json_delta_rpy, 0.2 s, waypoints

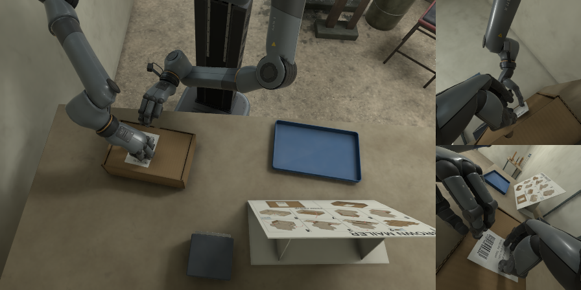R 560 -33 95, 1 0 -100, 1 100 0, 30, tips 17 22 123, 26 69 125, 6 70 125, -13 40 66. L 467 -50 116, 77 -1 -64, -64 -4 -77, 21, tips 17 -28 123, 25 -65 125, 6 -65 125, -13 -40 66. Base. Camera 839 282 921, -42 -11 -90, -34 94 5

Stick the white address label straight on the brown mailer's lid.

{"right": {"position": {"x": -1.0, "y": -1.2, "z": -13.1}, "rotation": {"roll": -1.1, "pitch": 0.7, "yaw": 0.0}, "grip": 0.38, "thumb": {"thumb_x": 0.0, "thumb_y": 1.3, "thumb_z": 0.0}, "index": {"index_x": 1.0, "index_y": 9.0, "index_z": 1.0}, "middle": {"middle_x": 0.0, "middle_y": 5.2, "middle_z": 2.2}, "ring": {"ring_x": 0.0, "ring_y": 0.0, "ring_z": 0.1}}, "left": {"position": {"x": 3.4, "y": 0.3, "z": -2.0}, "rotation": {"roll": -0.1, "pitch": 0.2, "yaw": 0.0}, "thumb": {"thumb_x": -0.1, "thumb_y": -0.1, "thumb_z": 0.0}, "index": {"index_x": 0.1, "index_y": 0.6, "index_z": 0.0}, "middle": {"middle_x": 0.0, "middle_y": -0.1, "middle_z": 0.0}, "ring": {"ring_x": -0.1, "ring_y": 0.1, "ring_z": -0.3}}}
